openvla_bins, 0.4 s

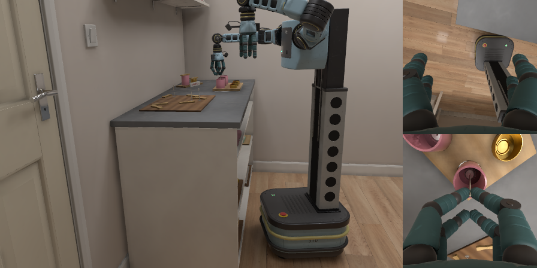R 109 -401 2260, 4 96 27, 65 18 -74, 0, tips 18 -7 131, 19 8 131, -19 6 130, -19 -7 130. L 193 -331 1429, 4 96 27, -2 -27 96, 112, tips 19 66 131, 19 -66 131, -19 -66 131, -19 66 131. Base. Camera 1171, -4 -96 -27

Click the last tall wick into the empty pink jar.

128 127 128 128 128 128 0 128 128 128 128 128 128 128 128 128 128 128 128 128 128 128 128 128 128 255 128 128 128 128 128 128 128 128 128 128 128 128 128 128 128
